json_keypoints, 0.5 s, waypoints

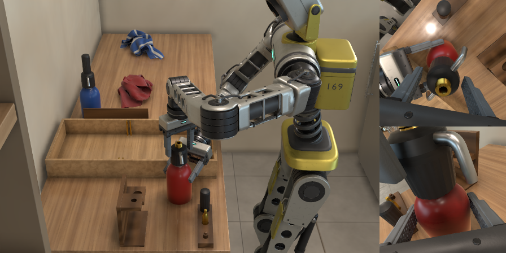R 384 175 94, 40 84 -36, 90 -43 0, 79. L 383 176 189, 1 0 -100, 79 61 0, 66. Base. Camera 241 1470 1070, 7 -85 -52, -100 -9 0
{"right": {"points": [336.1, 73.8, 137.7, 338.9, 196.1, 94.1, 428.7, 153.6, 93.9]}, "left": {"points": [382.1, 175.6, 309.3, 416.6, 201.6, 189.5, 348.8, 149.6, 189.1]}, "base": [0.0, 0.0, 0.000]}

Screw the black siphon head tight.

{"right": {"points": [335.4, 73.8, 138.3, 342.9, 194.1, 94.7, 424.1, 155.4, 94.7]}, "left": {"points": [383.2, 175.7, 331.7, 393.1, 217.3, 211.6, 372.7, 134.3, 211.7]}, "base": [-0.2, 0.0, 0.000]}
